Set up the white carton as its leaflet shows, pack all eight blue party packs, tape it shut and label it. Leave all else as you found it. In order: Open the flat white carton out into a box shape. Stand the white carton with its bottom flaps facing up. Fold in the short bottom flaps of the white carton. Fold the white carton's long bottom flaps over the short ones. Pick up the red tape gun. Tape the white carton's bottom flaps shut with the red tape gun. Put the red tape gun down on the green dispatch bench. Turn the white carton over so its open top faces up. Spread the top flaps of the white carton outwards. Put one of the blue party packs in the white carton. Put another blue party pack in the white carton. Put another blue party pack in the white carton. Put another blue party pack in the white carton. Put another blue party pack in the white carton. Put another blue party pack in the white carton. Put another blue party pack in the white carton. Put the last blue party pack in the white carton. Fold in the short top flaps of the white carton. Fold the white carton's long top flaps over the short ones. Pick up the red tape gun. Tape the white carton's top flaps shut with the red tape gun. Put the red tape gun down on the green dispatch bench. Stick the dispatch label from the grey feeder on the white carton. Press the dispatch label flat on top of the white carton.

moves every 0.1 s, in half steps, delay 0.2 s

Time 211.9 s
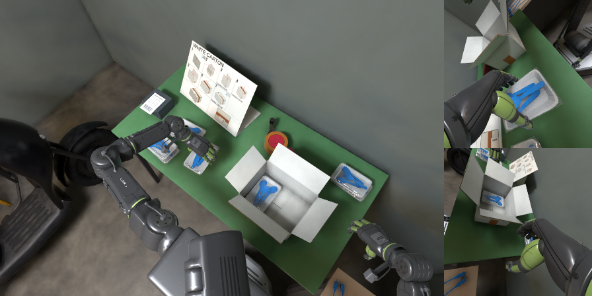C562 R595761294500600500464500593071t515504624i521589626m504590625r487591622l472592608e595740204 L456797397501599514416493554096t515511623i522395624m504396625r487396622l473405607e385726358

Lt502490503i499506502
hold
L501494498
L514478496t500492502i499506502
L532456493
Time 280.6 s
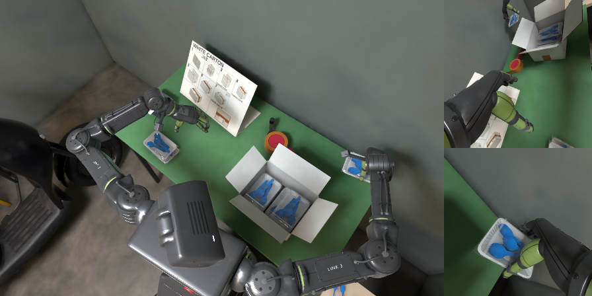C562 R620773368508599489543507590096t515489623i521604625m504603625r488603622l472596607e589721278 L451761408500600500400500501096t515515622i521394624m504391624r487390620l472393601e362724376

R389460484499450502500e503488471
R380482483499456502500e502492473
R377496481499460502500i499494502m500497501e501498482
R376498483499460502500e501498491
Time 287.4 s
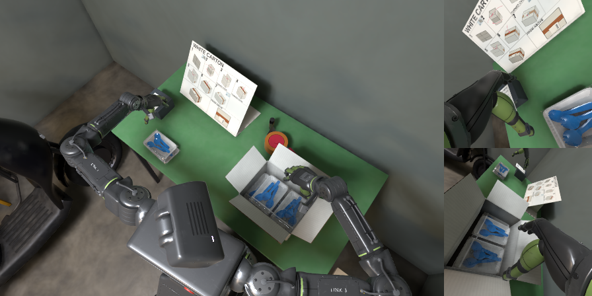C562 R555767344505600501439503579096t515485622i521604625m504609624r487609620l472607600e590721254 L402793453486599502437493423096t515520619i521388622m504386621r487385617l472388597e357727370

R551482476500512504500
R524490486
R507496495
hold
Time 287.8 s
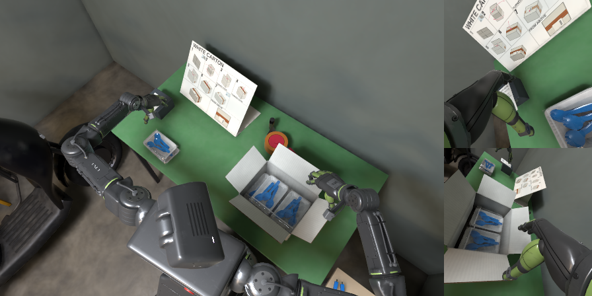C562 R571761336499600500450499587096t515485622i521605625m504609624r487609620l472607600e588720242 L402794454486599502438493422096t515520619i521388622m504386621r487385617l472388597e357727370

hold
B499500500
B491497498
L499496497 B477493495
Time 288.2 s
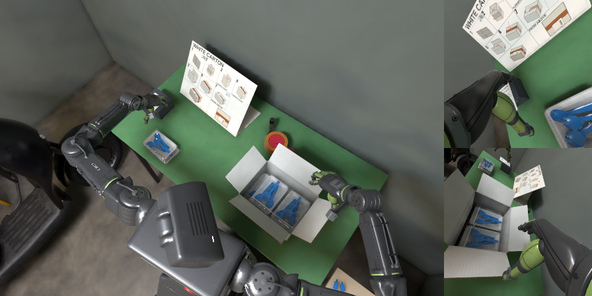C562 R572760336500600500450500587096t515485622i521605625m504609624r487609620l472607600e588720242 L402794454486599502438493422096t515520619i521388622m504386621r487385617l472388597e357727370

B462489491
B452486488
B449484488
B453485489
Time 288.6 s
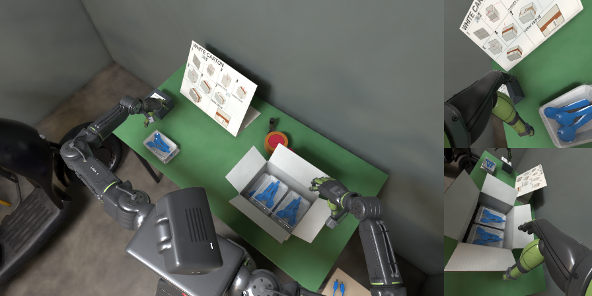C562 R570761328500600499451500587096t515485622i521605625m504609624r487609620l472607600e585720231 L402795447486599502437492423096t515520619i521388622m504386621r487385617l472388597e355727362

B463489491
B479494495
hold
hold
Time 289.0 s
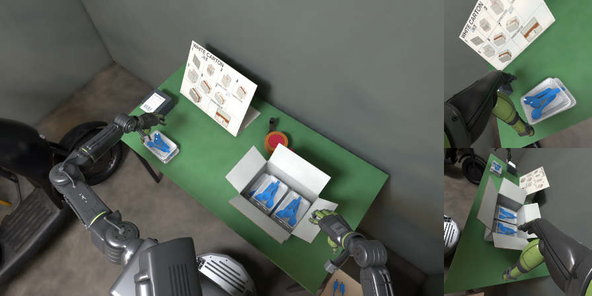C562 R566760300500600501454499589096t515485622i521605625m504609624r487609620l472607600e578720207 L402792425486599504434494425096t515520619i521388622m504386621r487385617l472388597e354727346

hold
hold
hold
hold
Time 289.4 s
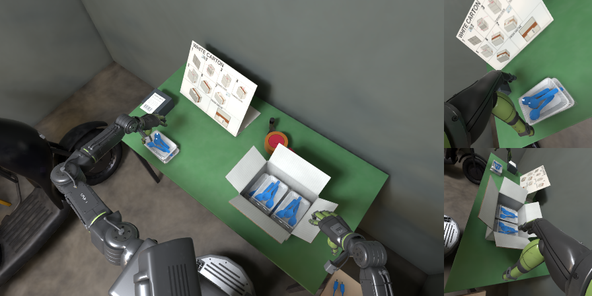C562 R566761302500600500455500589096t515485622i521605624m504609624r487609620l472607600e578720206 L403794427486599503434493425096t515520619i521388622m504386621r487385617l472388597e354727345

hold
hold
hold
hold
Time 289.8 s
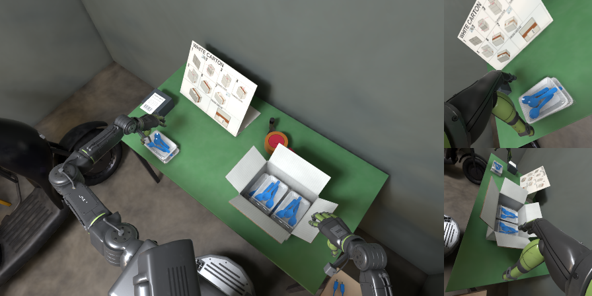C562 R566760300500600500455500589096t515485622i521605624m504609624r487609620l472607600e578720205 L402793425486599503434493425096t515520619i521388622m504386621r487385617l472388597e353727345

L500522496
L501548491500498500500
L502568489500496500500
L502572492
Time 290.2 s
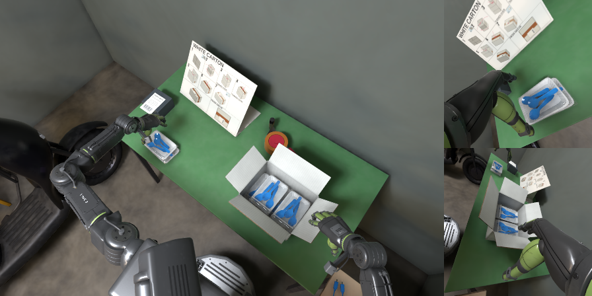C562 R566761300500600500455500589096t515485622i521605624m504609624r487609620l472607600e578720205 L402796426486599503434493425096t515520619i521388622m504386621r487385617l472388597e354727345

L500566496
L501552498
L499536497
L499524497
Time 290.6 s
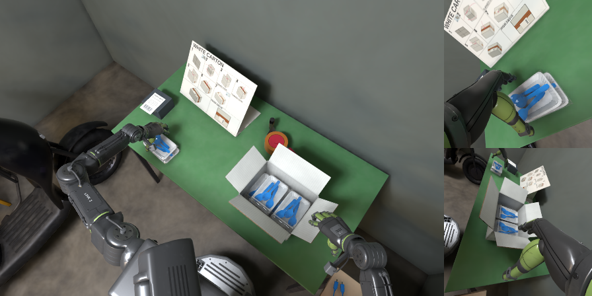C562 R566760300500600500455500589096t515485622i521605624m504609624r487609620l472607600e578720205 L403811425486599502435493424096t515520619i521388622m504386621r487385617l472388597e356732347

L498510499
L499502497
hold
Lt500495503i500504502m500505503r500506503l500505504
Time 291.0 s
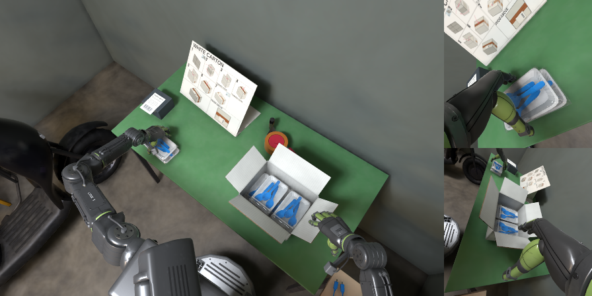C562 R566760300500600500455500589096t515485622i521605624m504609624r487609620l472607600e578720205 L403817425486599502435493424096t515520619i521388622m504386621r487385617l472388597e358734348

hold
Lt500494503m500505503r500505503l500505504
Lt500496501i500504501m500501500
Lt500492502i500509503m500501500r500507501l500506504
hold
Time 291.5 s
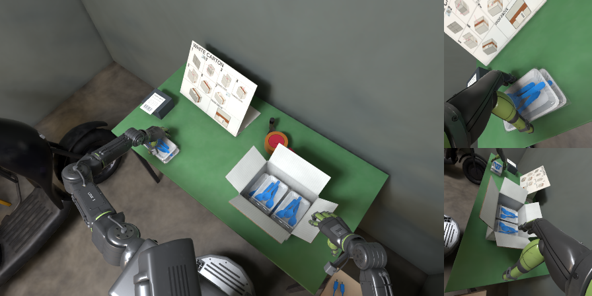C562 R566760300500600500455500589096t515485622i521605624m504609624r487609620l472607600e578720205 L403817425486599502435493424096t515516621i521392623m504391624r487391620l472393600e358734348

Lt500493502m500501500
hold
hold
hold
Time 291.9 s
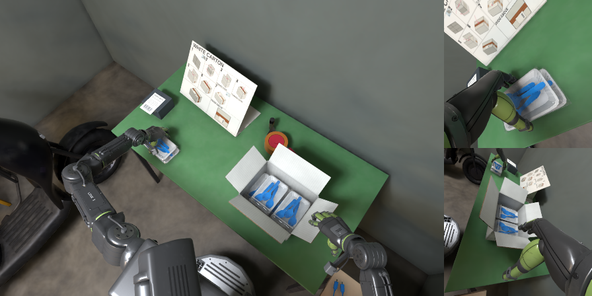C562 R566760300500600500455500589096t515485622i521605624m504609624r487609620l472607600e578720205 L403817425486599502435493424096t514513622i521395624m504392624r487398621l472399604e358734348

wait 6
L501496498
L501480498
L501460498
L498440499
L498426499
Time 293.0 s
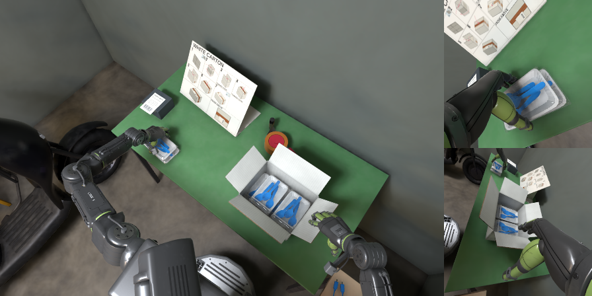C562 R566760300500600500455500589096t515485622i521606624m504609624r487609620l472607600e578720205 L403816425486599502435493424096t515512623i521395624m504392624r487398621l472399604e358734347

L501420498
L501424498t501495501
L501438498
L501456498
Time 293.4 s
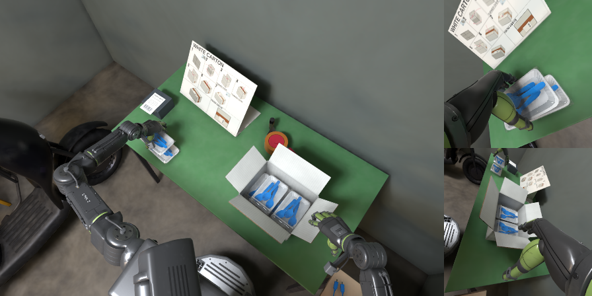C562 R566760300500600500455500589096t515485622i521606624m504609624r487609620l472607600e578720205 L403801425486599503435493424096t515512623i521395624m504392624r487398621l472399604e354729345

L499478497
hold
hold
L519488488498506499500
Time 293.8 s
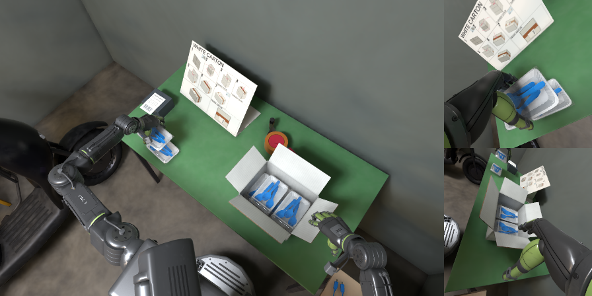C562 R566760300500600500455500589096t515485622i521606624m504609624r487609620l472607600e578720205 L403792425486599503435493424096t516512623i521394624m504392624r487397621l472399604e353727344

L542478476497512498500
L568468463495520497500
L586462453494528499500
L597456448494532499500
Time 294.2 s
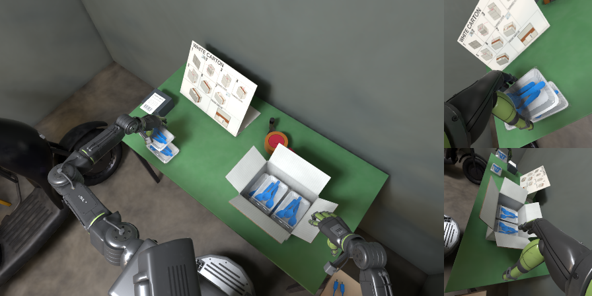C562 R566760300500600500455500589096t515485622i521606624m504609624r487609620l472607600e578720205 L407790422487599502432492427096t516512623i521394624m504392624r487397621l472399604e353727344

L602454444495534497500e524500523
L603454442495534497500t499496501r500501501
L601454443494534499500
L601454443494536499500
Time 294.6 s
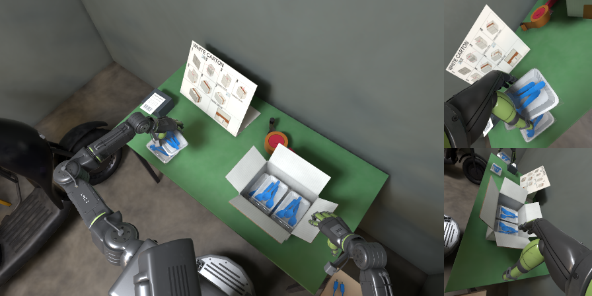C562 R566760300500600500455500589096t515485622i521606624m504609624r487609620l472607600e578720205 L427782412488599501417491445096t516512623i521394624m504392624r487397621l472399604e357727348

L602454444497538498500
L603460442498538499500
L604464440498538499500e569500540
Ri500502499 L605472439498538499500
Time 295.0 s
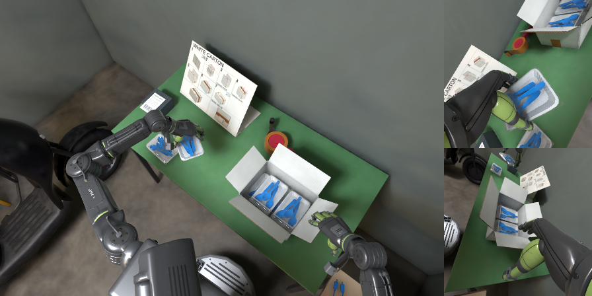C562 R566760300500600500455500589096t515485622i521606624m504609624r487609620l472607600e578720205 L449772400489599500406490469096t515513622i521395624m504392624r488398622l472399604e366729355

L607478440501538498500
L608488438501540498500
L607494440501540498500
L607498440503540499500e603504521
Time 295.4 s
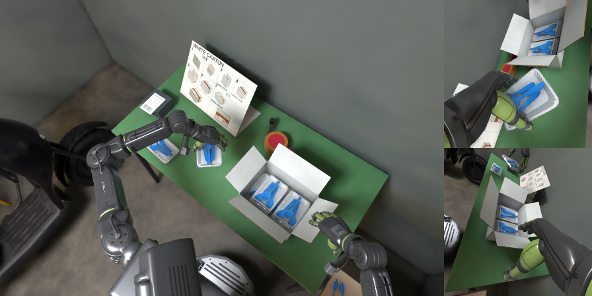C562 R566761300500600500455500589096t515485622i521605624m504609624r487609620l472607600e578720205 L472766387490599503401490497096t515513622i521395624m504392624r488398622l472399604e383730364

L608502438504540500500e609496515
L606502437504540500500
L606504437505540499500
L605502439505540499500
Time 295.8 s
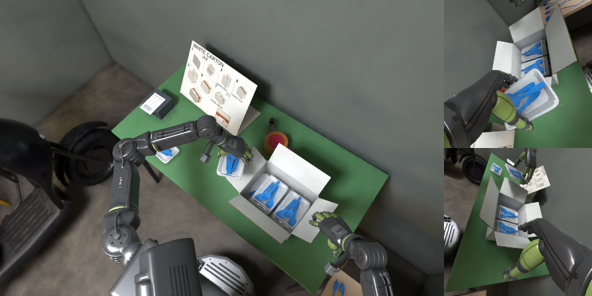C562 R566760300500600500455500589096t515485622i521605625m504609624r487609620l472607600e578720205 L496766375491599508404490527096t515513622i521395624m504392624r488398622l472399604e405730368

L602506441507540500500
L586522448507534500500
L568538459504528500500
L536550477503516499500
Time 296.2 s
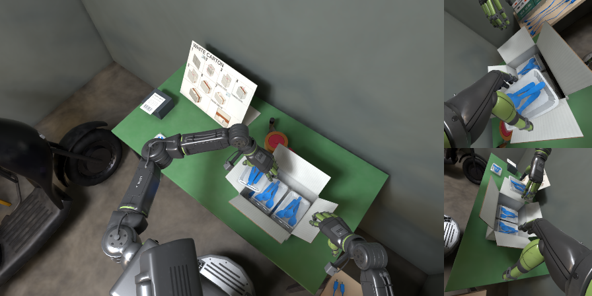C562 R567761300500600500455500589096t515485622i521605625m504609624r487609620l472607600e578720205 L519767362494599514417488554096t515513622i521395624m504392624r488398622l472399604e430731366

L508556493e510522492
L495572501
L495582501
L497576498
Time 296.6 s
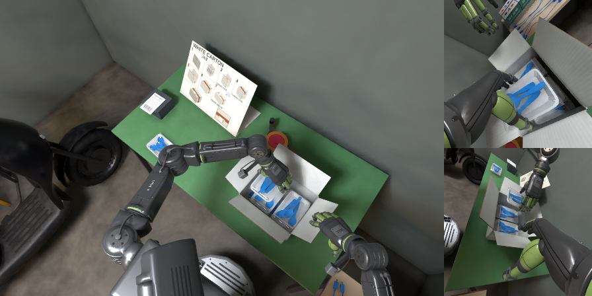C562 R567761300500600500455500589096t515485622i521605625m504609624r487609620l472607600e578720205 L529778356496598517424486564096t515513622i521395624m504392624r488398622l472399604e440735362

L499556497
L499540497
L497530498
L496526500
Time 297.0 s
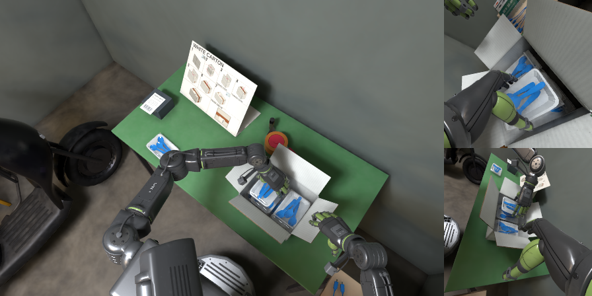C562 R567761300500600500455500589096t515485622i521605624m504609624r487609620l472607600e578720205 L529794357496599517424486564096t515513622i521395624m504392624r488398622l472399604e440743360

L495524501t500496501i500504501
L496514500t500499500i500501500
Lt500501500i500499499m500499499r500499500l500499500
Lt500503499i500496498m500496498r500497500l500498499
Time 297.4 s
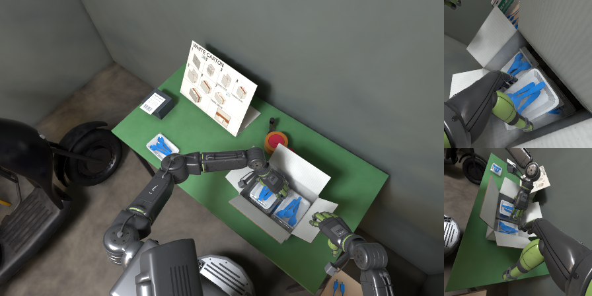C562 R567761300500600500455500589096t515485622i521605624m504609624r487609620l472607600e578720205 L529800357496598517424486564096t515513622i521395624m504392624r488398622l472399604e440746359

Lt500504499i500495498r500495499l500496498
Li500496498m500500501r500495499l500495497
Lt500503499i500500501m500503502r500496499
Lt500499500m500503502l500497498
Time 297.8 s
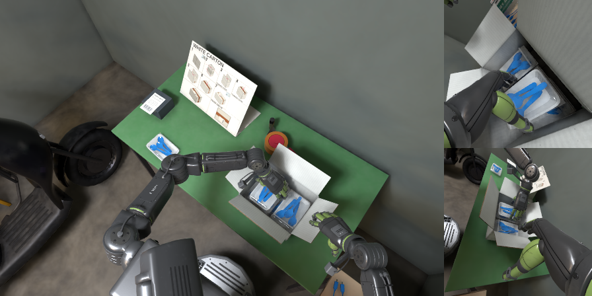C562 R567761300500600500455500589096t515485622i521605624m504609624r487609620l472607600e578720205 L529801357496598517424486564096t515515622i521392623m504389622r487395622l472398603e440747359

Lr500499499
Lt500498500i500501500r500499499
Ll499498498
hold
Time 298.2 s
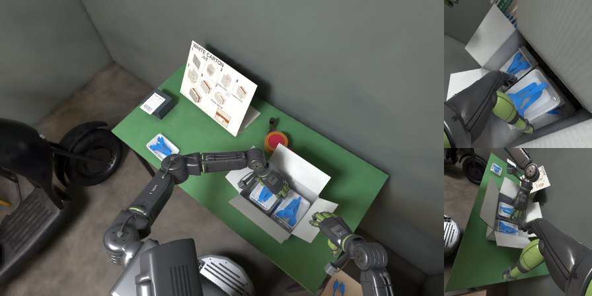C562 R567761300500600500455500589096t515485622i521605624m504609624r487609620l472607600e578720205 L529801357496598517424486564096t515516621i521392623m504391624r487391621l472395602e440746359

L498498499502500501500t500499501r500501501l500499500
L501494498508500510500t500495501i500502501m500501500
L503488495513500517500t500498501i500504502m500505501r500504501l500504502
L505488491515500518500t500495502r500506501l500504502
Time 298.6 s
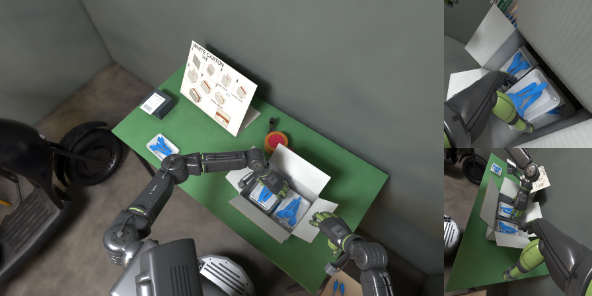C562 R567761300500600500455500589096t515485622i521605624m504609624r487609620l472607600e578720205 L529801357496598517424486564096t515515621i521392623m504392624r487391620l472395602e440746359

L504490493513500514500t500493502i500508502m500510501r500509501l500507504
L498494499508500507500t500491502i500506501m500506500r500506500
L491498504503500502500i500506500m500505500r500505500
L485500510t500499501i500504500m500503500e493494505
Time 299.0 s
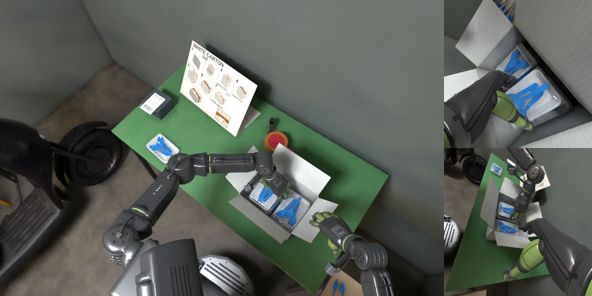C562 R567761300500600500455500589096t515485622i521605624m504609624r487609620l472607600e578720205 L530799356484595527427471562096t515510623i521397625m504397625r487397622l472399604e447742357

L485498510t500495502i500506501m500504501
Lt500499500i501500500m500501500
L496498500t500500499i500499500
hold
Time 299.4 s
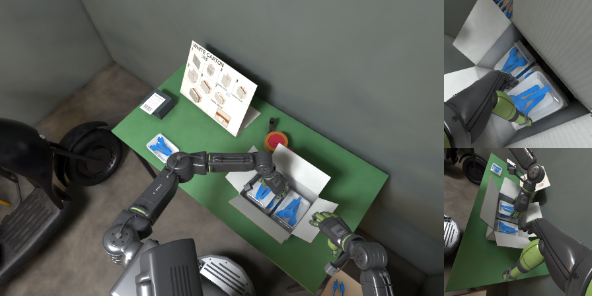C562 R566760300500600500455500589096t515485622i521606624m504609624r487609620l472607600e578720205 L528799358483595528427469561083t515503626i521405626m504404626r488402622l472402606e445741358

Lt500501499i500499500m500499500
hold
hold
L496498500
hold
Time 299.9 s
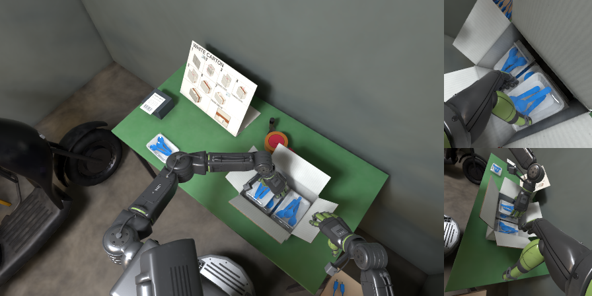C562 R567761300500600500455500589096t515485622i521606624m504609624r487609620l472607600e578720205 L528799358483595528427469561085t515503624i521403626m504403625r488402622l472402606e445741358

L496498500
hold
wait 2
L498480499
L499460497
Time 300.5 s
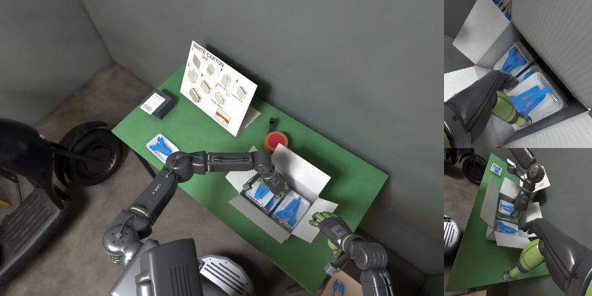C562 R567761300500600500455500589096t515485622i521606624m504609624r487609620l472607600e578720205 L527799358483595528427469561085t515503624i521403626m504403625r488402622l472402606e445741359

L499446497
L499444497
L501434498
L499430497
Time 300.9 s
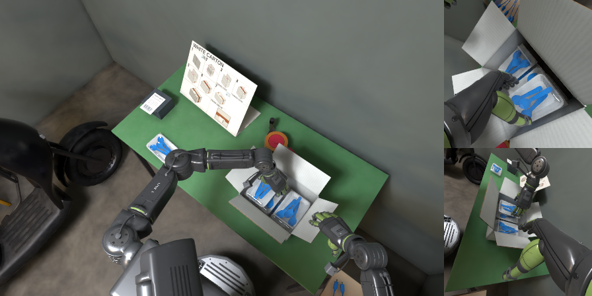C562 R567761300500600500455500589096t515485622i521606624m504609624r487609620l472607600e578720205 L528791357483595528427469561085t515503624i521403626m504403625r488402622l472402606e445738359

L497440498
L492456502t500506500i500495500m500494500r500495500l500496498
L478472510498494499500t500515495i500483494m500483495r500483495l500488493e480482511
Ri500502499 L457482521499486497500t500516494i500485494
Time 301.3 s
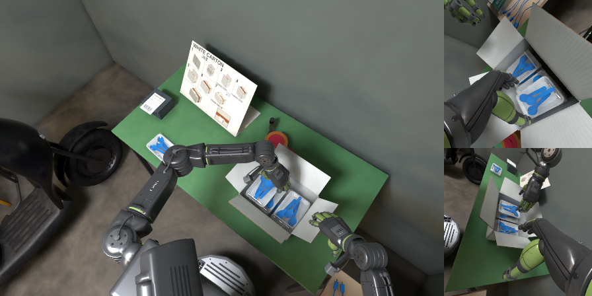C562 R567761300500600500455500589096t515485622i521606624m504609624r487609620l472607600e578720205 L528778357483595528427469561086t515503624i521403626m504403625r488402622l472402606e446732360

L432484537500476496500i500489495m500489496r500489496
L413482546500470496500i500492496l500496497
L400480553500468496500l500497498
L396478555501466494500
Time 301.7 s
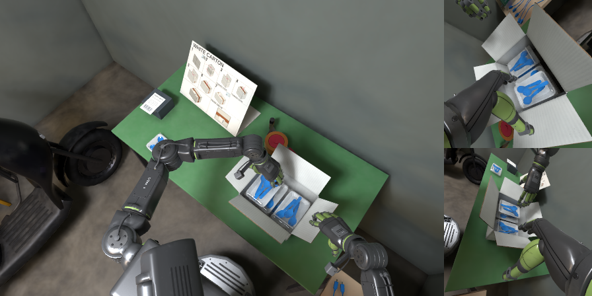C562 R567761300500600500455500589096t515485622i521605624m504609624r487609620l472607600e578720205 L517774363482595526419471551096t515519619i521390622m504386621r487385617l472391599e436729365

L393478556501464494500i500496497e389490512
L393476556500464496500
L393478556500464496500
L395480557501464494500
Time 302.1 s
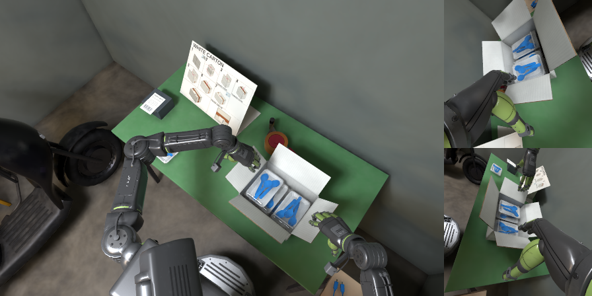C562 R566761300500600500455500589096t515485622i521605624m504609624r487609620l472607600e578720205 L495770375480596522408474528096t515520618i521388621m504386621r487385617l472388597e412728369

L392490558501464494500
L391498559501464494500
L392510558500462496500e410496468
L395520557500462496500e415492464
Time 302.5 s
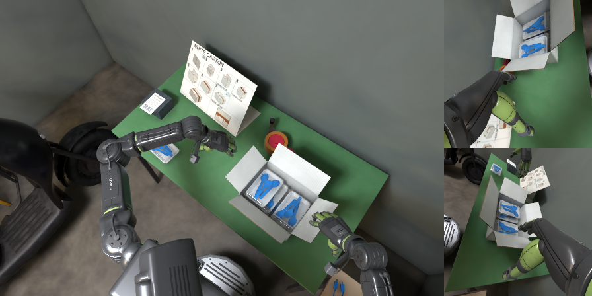C562 R566760300500600500455500589096t515485622i521605624m504609624r487609620l472607600e578720205 L472767387480596517402479502096t515520618i521388621m504386621r487385617l472388597e389727366

L397534553501464494500
L400542553501464494500
L403548552501464494500
L403550552501464494500
